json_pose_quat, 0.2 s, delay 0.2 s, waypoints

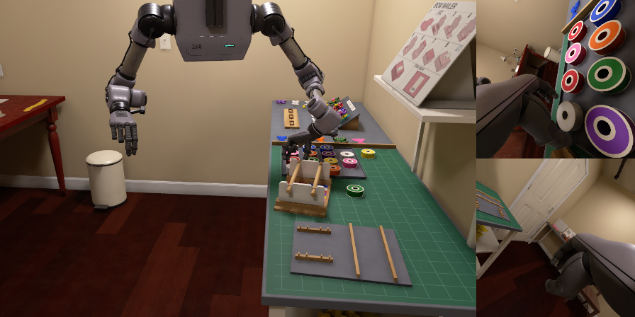R 410 -309 217, 42 0 -91, 88 25 41, 30, tips 15 24 124, 22 69 125, 5 69 126, -11 40 66, -27 38 59. L 187 304 53, 19 -34 -92, 87 50 0, 73, tips 15 -3 125, 24 -90 126, 5 -91 125, -11 -40 66, -27 -38 59. Base. Camera 1628 -179 670, -91 16 -38, 17 99 0
{"right": {"position": [0.410, -0.309, 0.217], "rotation": [0.171, 0.596, 0.773, 0.133], "gripper": 0.030, "thumb": [0.015, 0.024, 0.124], "index": [0.022, 0.069, 0.125], "middle": [0.005, 0.069, 0.126], "ring": [-0.011, 0.040, 0.066], "little": [-0.027, 0.038, 0.059]}, "left": {"position": [0.187, 0.304, 0.053], "rotation": [0.172, 0.490, 0.848, -0.101], "gripper": 0.073, "thumb": [0.015, -0.003, 0.125], "index": [0.024, -0.090, 0.126], "middle": [0.005, -0.091, 0.125], "ring": [-0.011, -0.040, 0.066], "little": [-0.027, -0.038, 0.059]}, "base": [0.000, 0.000, 0.000]}

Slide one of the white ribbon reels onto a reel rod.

{"right": {"position": [0.410, -0.310, 0.217], "rotation": [0.168, 0.599, 0.772, 0.132], "thumb": [0.015, 0.024, 0.125], "index": [0.023, 0.069, 0.125], "ring": [-0.012, 0.040, 0.065]}, "left": {"position": [0.188, 0.303, 0.025], "rotation": [0.171, 0.491, 0.848, -0.102], "gripper": 0.050, "thumb": [0.015, -0.015, 0.125], "index": [0.023, -0.077, 0.126], "middle": [0.005, -0.077, 0.125], "ring": [-0.012, -0.040, 0.065]}}
